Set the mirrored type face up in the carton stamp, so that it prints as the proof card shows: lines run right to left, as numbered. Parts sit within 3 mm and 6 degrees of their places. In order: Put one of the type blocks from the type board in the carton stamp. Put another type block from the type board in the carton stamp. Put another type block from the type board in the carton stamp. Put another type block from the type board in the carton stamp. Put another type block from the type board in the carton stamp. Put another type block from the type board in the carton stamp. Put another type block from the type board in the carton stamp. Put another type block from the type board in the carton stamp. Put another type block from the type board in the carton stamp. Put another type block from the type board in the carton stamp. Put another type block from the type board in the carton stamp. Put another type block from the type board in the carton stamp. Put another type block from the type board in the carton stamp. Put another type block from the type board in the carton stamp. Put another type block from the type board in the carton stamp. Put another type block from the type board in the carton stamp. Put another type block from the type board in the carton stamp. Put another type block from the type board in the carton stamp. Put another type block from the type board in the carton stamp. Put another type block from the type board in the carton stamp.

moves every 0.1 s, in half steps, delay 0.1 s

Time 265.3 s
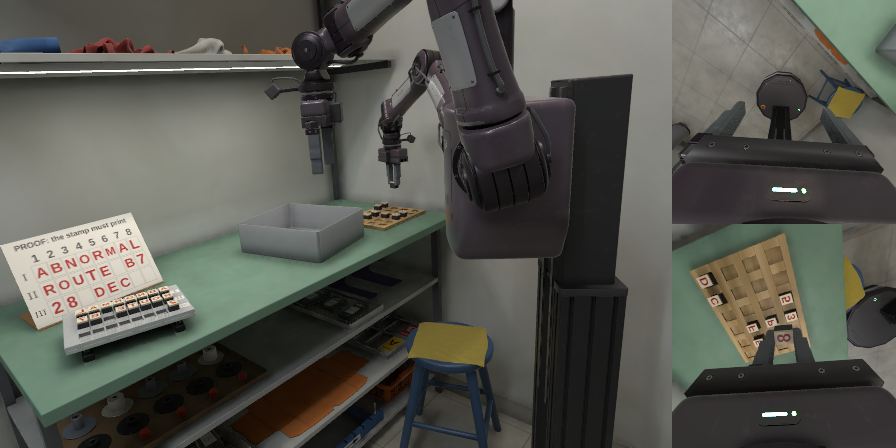C516 R542582651500600500553500415026e567486575 L491534470500600500516500599110e536458400

R453496459500532500500
R459496464499532502500
R470498473499532502500
R483498484500530500500
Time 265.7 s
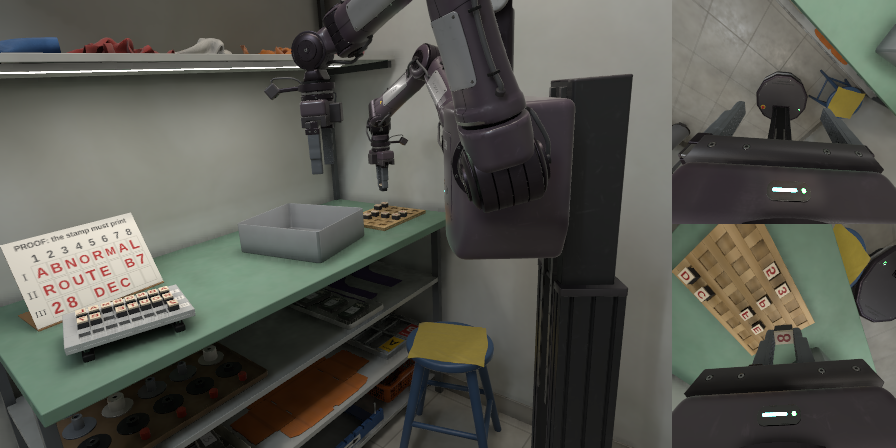C516 R532582644500600500530500404026e567484574 L491534470500600500516500599110e536458399

R495498491500518500500
R500498496
hold
hold
hold
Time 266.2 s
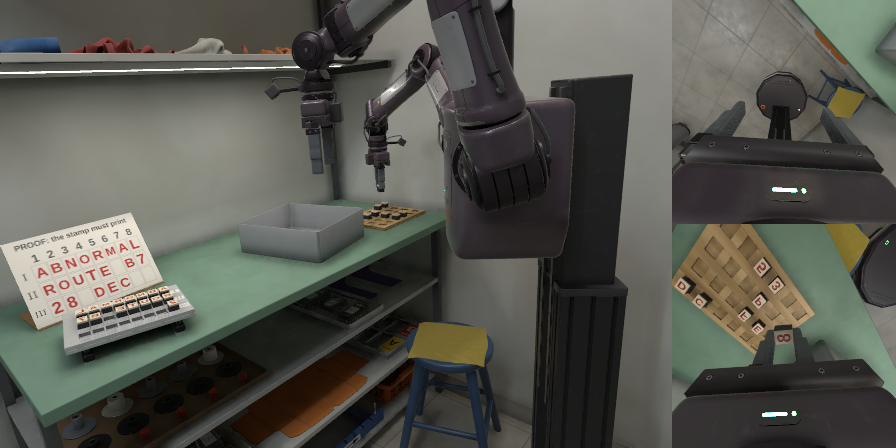C516 R531582643500600500522500402026e567484574 L491534470500600500516500599110e536458399

B501501505
B503504515
B504507526
B506509536
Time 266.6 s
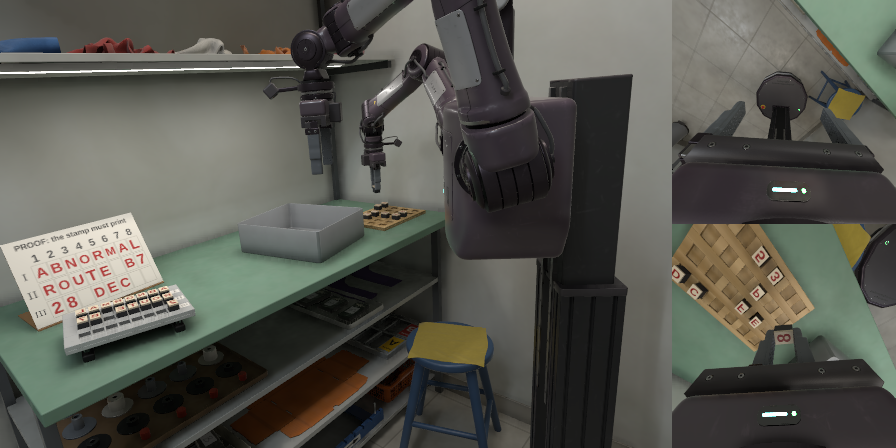C516 R522583639500600499526500403026e561484572 L490534465500600500511500599110e538458396

B507511546
B508514554
B509516561
B511517567
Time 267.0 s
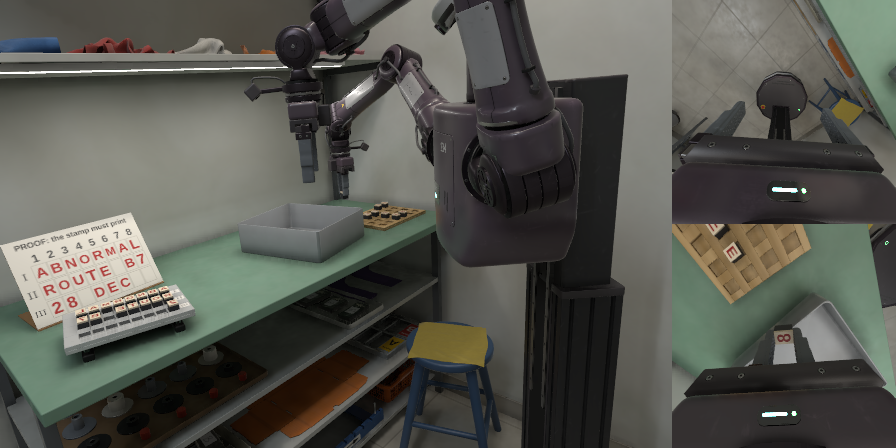C516 R489582621500600500542500409026e538484561 L485534444500600500495500600110e544458384

B511518572
B511519574
B511519576
B512519576
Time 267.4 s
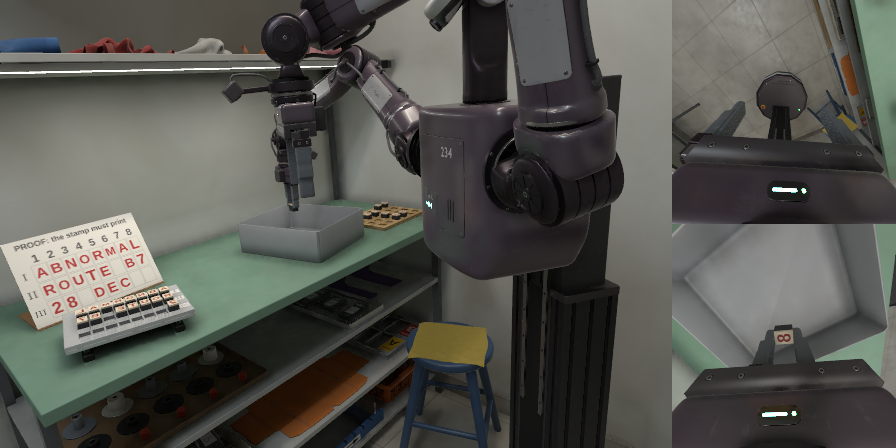C516 R448582587500600500561500421026e510484540 L485534413500600500472500596110e556458369

B512519576
B511519573
B510518569
B509516562
